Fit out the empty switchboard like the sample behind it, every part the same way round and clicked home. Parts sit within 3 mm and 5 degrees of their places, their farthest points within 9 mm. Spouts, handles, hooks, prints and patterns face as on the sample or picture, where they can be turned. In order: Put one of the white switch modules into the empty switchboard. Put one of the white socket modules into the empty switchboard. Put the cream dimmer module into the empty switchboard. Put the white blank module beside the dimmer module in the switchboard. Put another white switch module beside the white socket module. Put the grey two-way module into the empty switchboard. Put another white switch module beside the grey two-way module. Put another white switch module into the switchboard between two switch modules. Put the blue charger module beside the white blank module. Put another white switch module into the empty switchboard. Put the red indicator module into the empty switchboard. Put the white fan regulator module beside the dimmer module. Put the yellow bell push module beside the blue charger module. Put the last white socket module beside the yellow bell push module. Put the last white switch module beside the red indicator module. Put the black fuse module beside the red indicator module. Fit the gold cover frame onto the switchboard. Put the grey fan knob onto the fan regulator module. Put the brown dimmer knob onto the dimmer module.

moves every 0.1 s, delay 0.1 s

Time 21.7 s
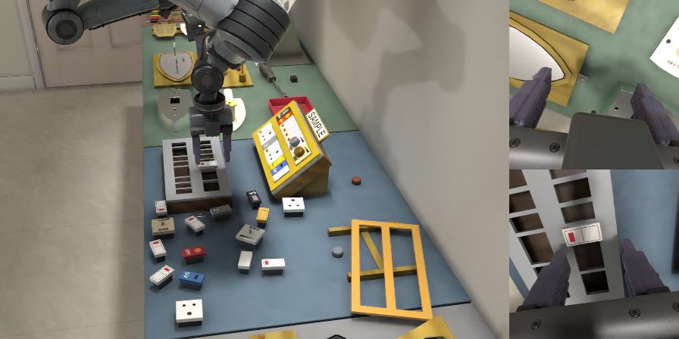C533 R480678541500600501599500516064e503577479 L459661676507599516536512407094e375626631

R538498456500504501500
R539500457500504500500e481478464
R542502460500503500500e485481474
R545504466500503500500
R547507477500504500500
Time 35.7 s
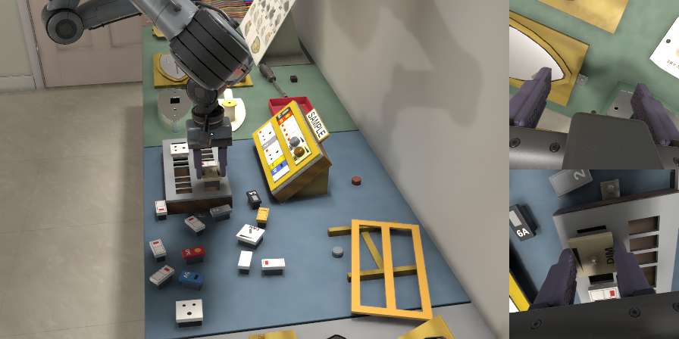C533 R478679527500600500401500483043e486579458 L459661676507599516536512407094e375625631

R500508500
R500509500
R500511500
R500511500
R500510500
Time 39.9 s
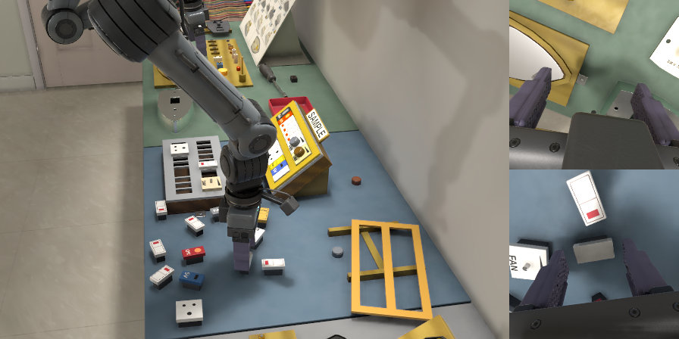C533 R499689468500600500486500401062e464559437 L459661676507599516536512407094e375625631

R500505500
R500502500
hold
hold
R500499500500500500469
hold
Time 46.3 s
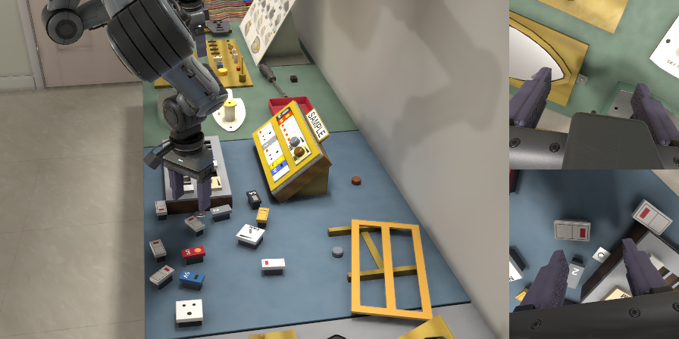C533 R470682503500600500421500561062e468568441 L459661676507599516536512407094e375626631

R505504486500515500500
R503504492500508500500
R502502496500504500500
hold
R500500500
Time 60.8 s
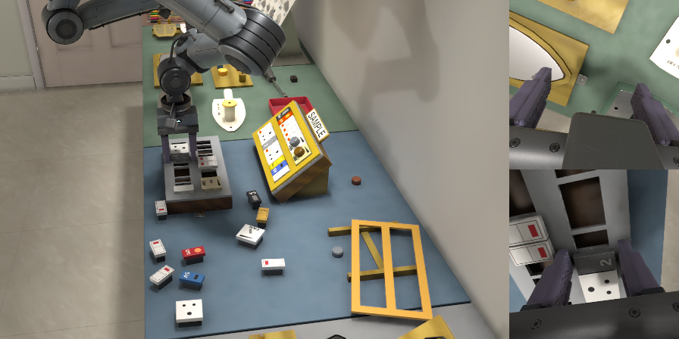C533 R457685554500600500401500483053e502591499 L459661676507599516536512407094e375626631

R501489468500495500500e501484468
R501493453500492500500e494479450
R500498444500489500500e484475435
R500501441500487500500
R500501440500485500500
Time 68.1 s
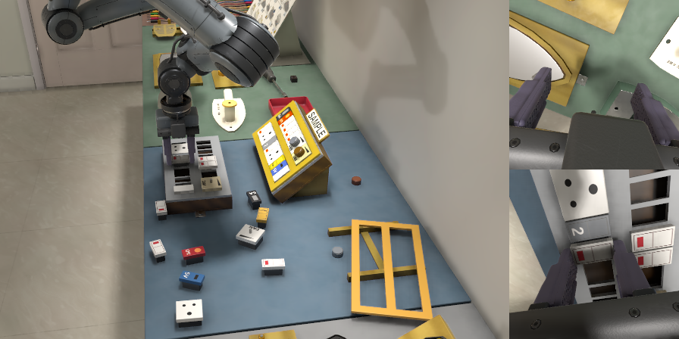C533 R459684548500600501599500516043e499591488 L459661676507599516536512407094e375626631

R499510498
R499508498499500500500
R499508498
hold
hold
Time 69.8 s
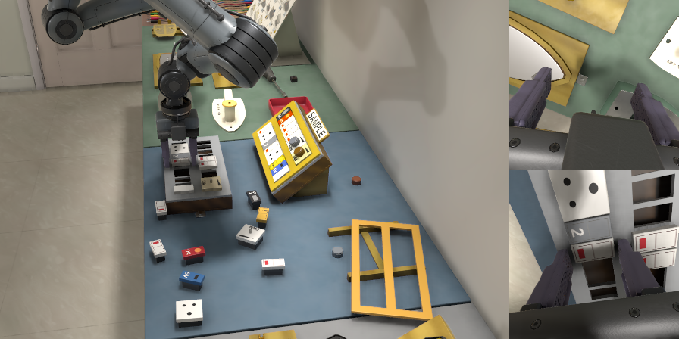C533 R458684548500600500599500516053e498592488 L459661676507599516536512407094e375626631

R495490479500519500500
R492493471500528500500
R492497469500535500500
R492499470500538500500
R492500471500539500500
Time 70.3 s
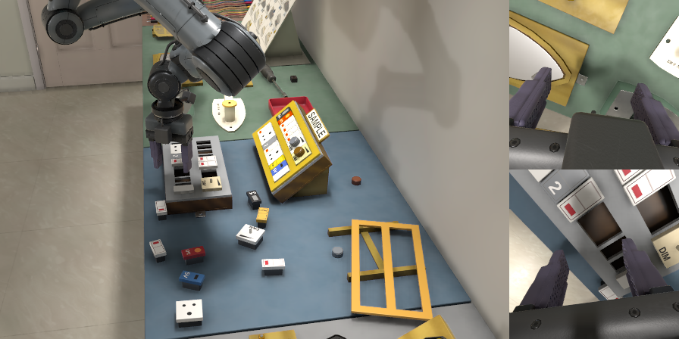C533 R455680535500600500594500467062e493589474 L459661676507599516536512407094e375626631

R493501472500539500500
R493501472500538500500e473483462
R493501472500536500500e473480465
R493502472500533500500e472479468
R494504475500527500500e475481474
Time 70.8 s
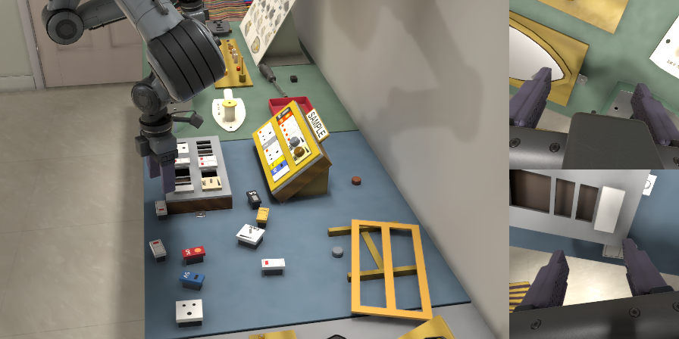C533 R451681520500600500553500415062e478581452 L459661676507599516536512407094e375626631

R495505480500520500500e480485481
R497505487501512500500e487490490
R498506493501505500500
R500504497500502499500
hold
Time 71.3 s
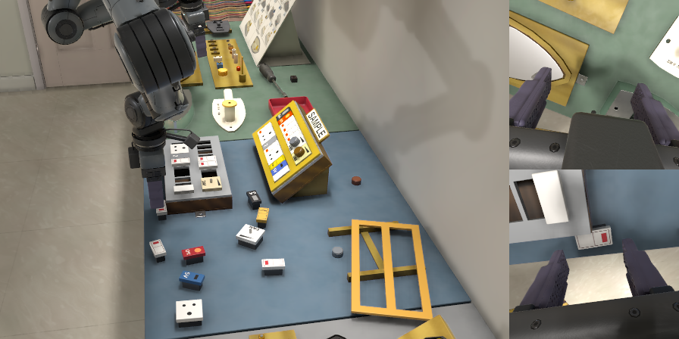C533 R449684510500600500522500402062e469574443 L459661676507599516536512407094e375626631

hold
hold
R500506500
R500512500
R500515501
R500514501
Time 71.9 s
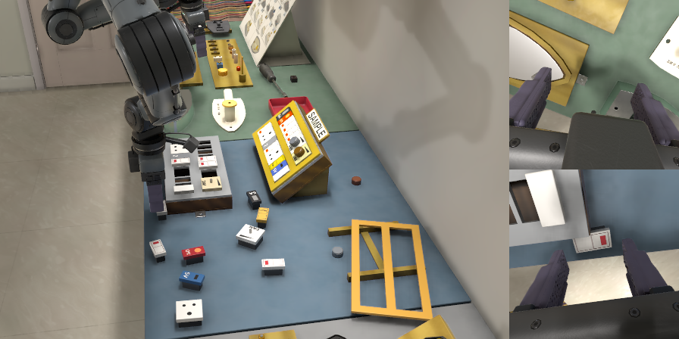C533 R449686510500600500522500402062e469575444 L459661676507599516536512407094e375626631

R499510500
R500505500
hold
hold
R500500500500500501469
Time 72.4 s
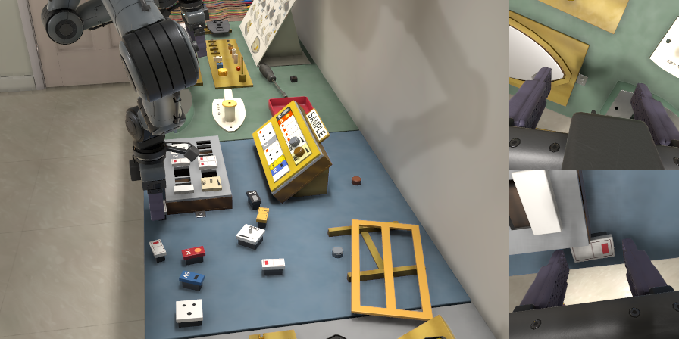C533 R449691510500600500522500402062e469578445 L459661676507599516536512407094e375626631

hold
hold
hold
hold
hold
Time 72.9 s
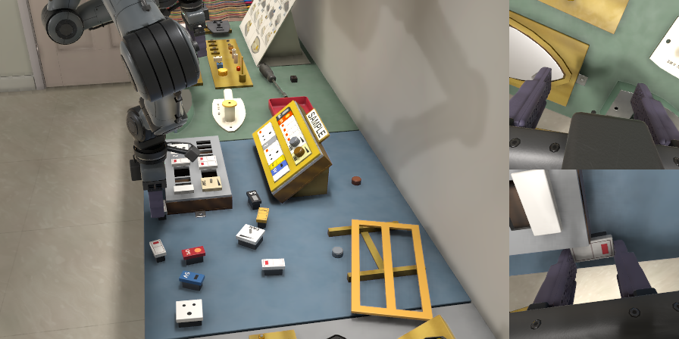C533 R449691510499600500522500402043e470578446 L459661676507599516536512407094e375626631

hold
hold
R500494500
R500485500
R500473500
R502465504500503500500
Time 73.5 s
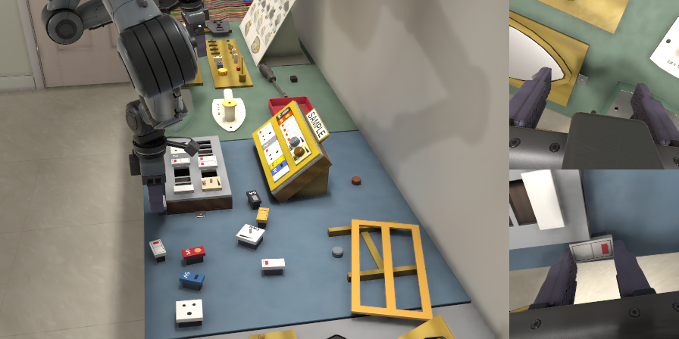C533 R449686510499600500522500402043e469576444 L459661676507599516536512407094e375626631

R507472516500512500500
R512484528500520500500
R516491534500526500500
R517496534499531500500
R516500534499535500500
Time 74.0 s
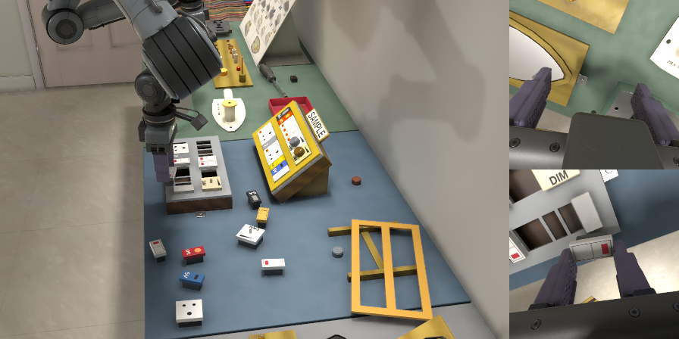C533 R455675523500600501488501401043e477579451 L459661676507599516536512407094e375626631

R516501535499537500500
R516501536500540501500e532511546
R517501537500541500500e540496550
R518500536500540500500e539488553
R517500537500538501500e533485551
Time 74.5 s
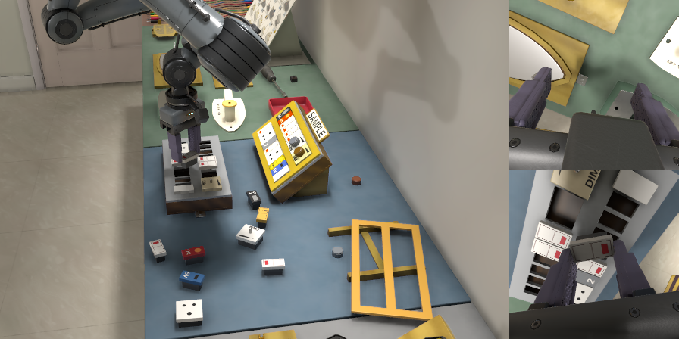C533 R464675543500600500425500434043e495588476 L459661676507599516536512407094e375625631

R516501535500534501500e525486546
R515502531500527500500e514494535
R512504525500520500500e505502524
R506506516500512500500
R503507507500505500500
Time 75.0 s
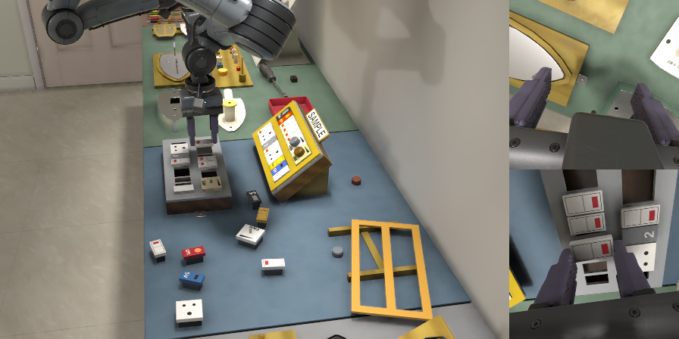C533 R472676559500600500402500479043e506583498 L459661676507599516536512407094e375626631

R501505502
hold
hold
hold
R500502500
R500505500
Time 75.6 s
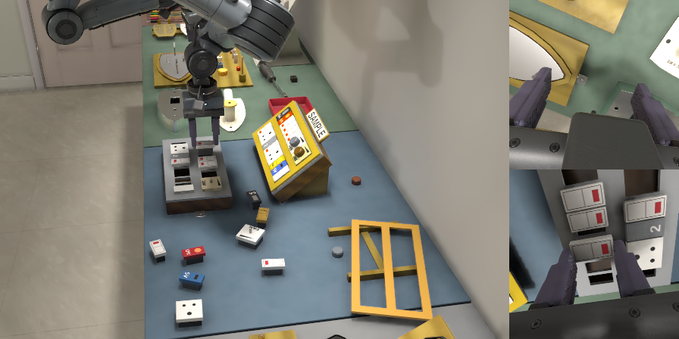C533 R472678561500600500401500483043e506584499 L459661676507599516536512407094e375626631

R500507500
R500508500
R500510500
R500511500
R499511500
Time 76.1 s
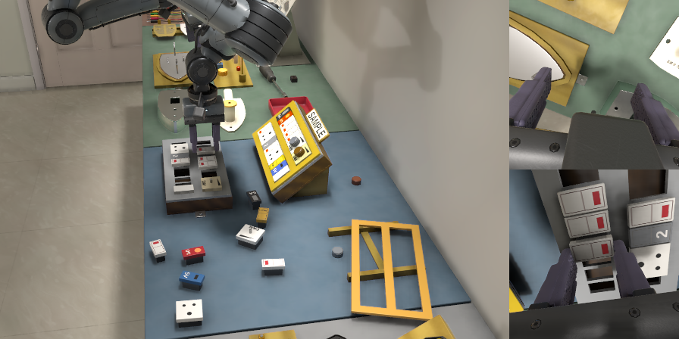C533 R472683561500600500401500483043e505586499 L459661676507599516536512407094e375626631

R499511500
R499509499
R498508499
R498508499
R498508499500501500500
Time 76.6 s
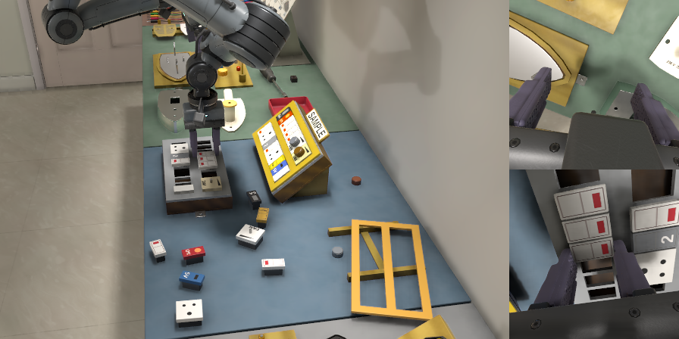C533 R472686561500600500401500483043e504588499 L459661676507599516536512407094e375625631

hold
hold
R499505500
R499502500500500500510
hold
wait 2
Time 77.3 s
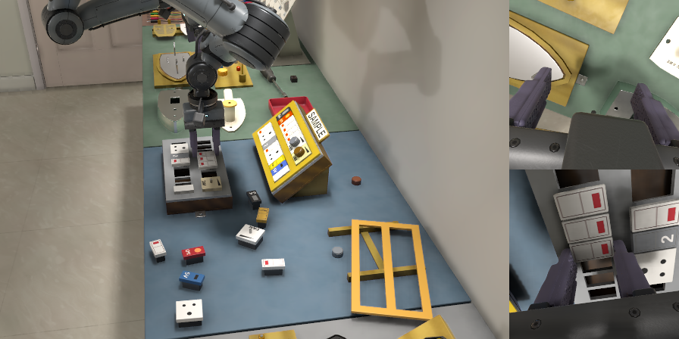C533 R472686561500600500401500483043e504588499 L459661676507599516536512407094e375626631

hold
R500500500
hold
hold
R500495500
R500489498500500500509
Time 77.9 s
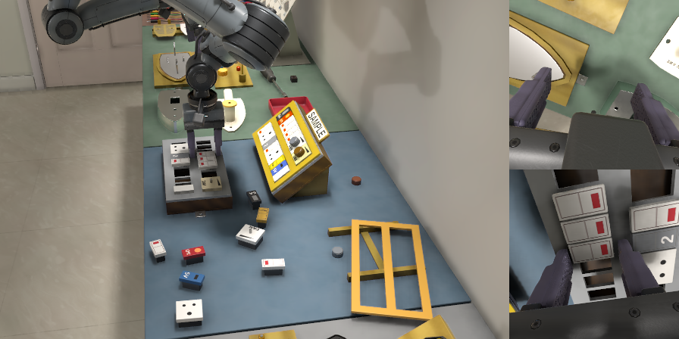C533 R472686561500600500401500483053e503588499 L459661676507599516536512407094e375626631

R501483489500501500500
R501481476500502500500
R501488459500504500500e495483459
R500496447500506500500
R500500442500506500500
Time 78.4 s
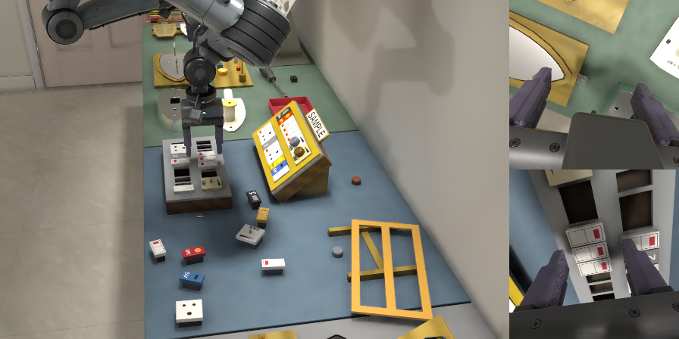C533 R473678547500600500401500488062e503582487 L459661676507599516536512407094e375626631

R500502441500507500500
R501504441500508500500
R500504441500508501500e458473445
R500503441500508500500e455471453
R501503442500509500500
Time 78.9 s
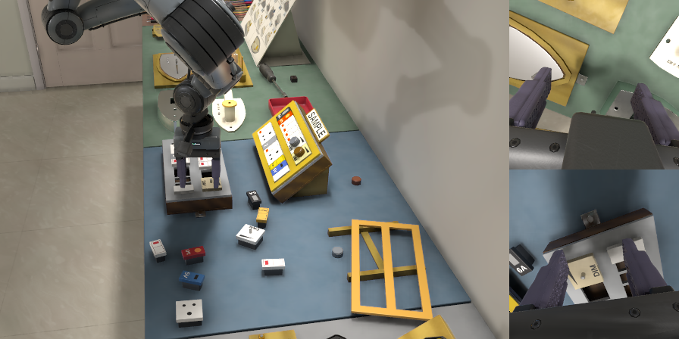C533 R473680514500600500400500502062e485570453 L459661676507599516536512407094e375626630

R500504441500509500500
R500504441500508500500
R501503441500507500500
R501503442500507500500
R501503445500507500500
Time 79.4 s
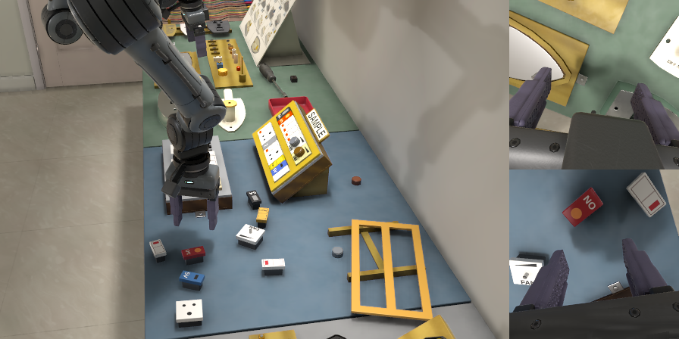C533 R473681481499600500402499518062e459555435 L459661676507599516536512407094e375626630

R500503450500506500500
R501503460500504500500
R501503469499503499500
R500504480
R500504489500501500500
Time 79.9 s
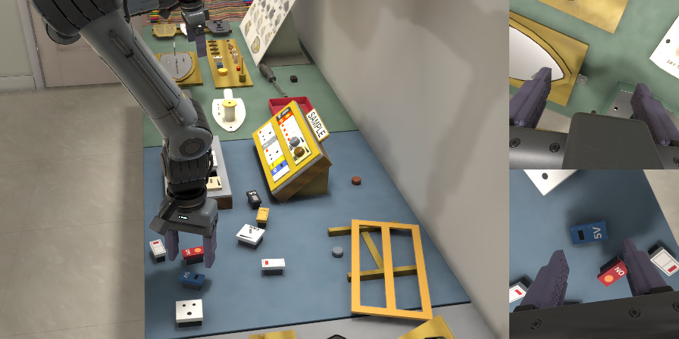C533 R474683458500600500404500527062e448548431 L459661676507599516536512407094e375625631

hold
hold
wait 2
R500500500
R500501500
R500506500
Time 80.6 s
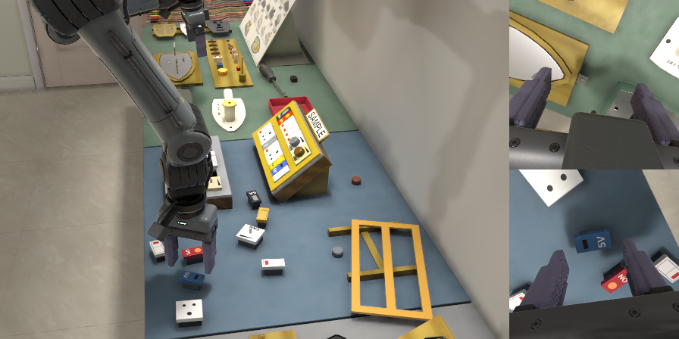C533 R474684456500600500404500527062e448548431 L459661676507599516536512407094e375625631

R500511500
R500514500
R499514500
R500510500
R500505500
